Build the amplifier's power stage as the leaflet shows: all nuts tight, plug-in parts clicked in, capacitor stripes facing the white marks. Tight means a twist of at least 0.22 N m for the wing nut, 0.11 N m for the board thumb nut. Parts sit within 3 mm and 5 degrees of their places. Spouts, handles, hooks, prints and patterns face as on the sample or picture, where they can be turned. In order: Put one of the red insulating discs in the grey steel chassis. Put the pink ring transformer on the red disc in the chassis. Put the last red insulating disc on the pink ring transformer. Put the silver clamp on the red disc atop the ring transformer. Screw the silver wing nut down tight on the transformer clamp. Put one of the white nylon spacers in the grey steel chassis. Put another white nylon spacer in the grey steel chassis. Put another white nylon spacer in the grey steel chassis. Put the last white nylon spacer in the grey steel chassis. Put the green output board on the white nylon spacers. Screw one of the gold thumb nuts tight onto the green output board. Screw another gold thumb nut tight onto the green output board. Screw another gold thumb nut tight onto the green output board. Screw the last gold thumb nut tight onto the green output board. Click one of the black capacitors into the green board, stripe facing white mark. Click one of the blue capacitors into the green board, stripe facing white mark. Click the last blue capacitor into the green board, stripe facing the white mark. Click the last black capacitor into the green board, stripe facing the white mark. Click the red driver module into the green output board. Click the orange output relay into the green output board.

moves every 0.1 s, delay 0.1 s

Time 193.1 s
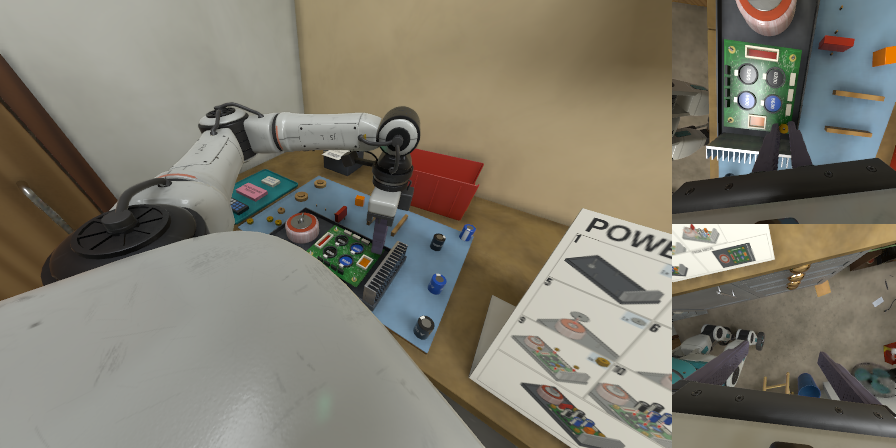C543 R598560166500600500553500415128e553507107 L526601337500600500543500590016e452541352 E558542

L500500500500538500500
L500500500500537500500
L500500500500533500500
L500500500500528500500
L500500500500520500500e501498500
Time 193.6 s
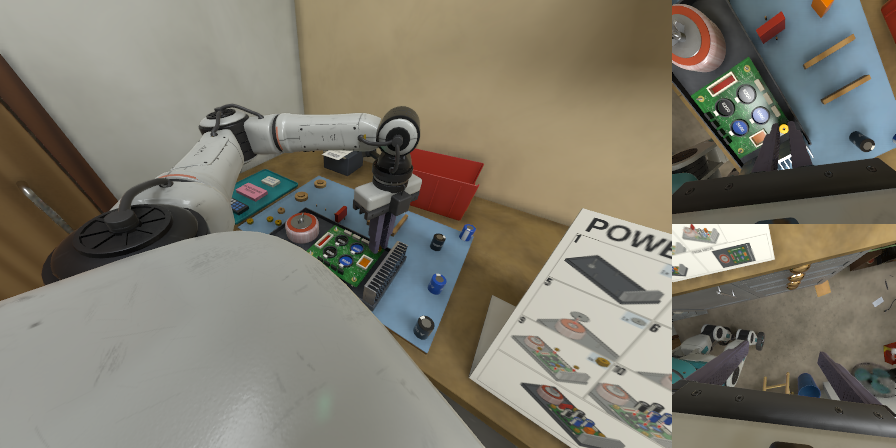C543 R598560166500600500553500415128e553507107 L525601337500600500588500547016e452542352 E558542

L500500500500513500500
L500500500500507500500
hold
hold
L500500500500501500510
hold
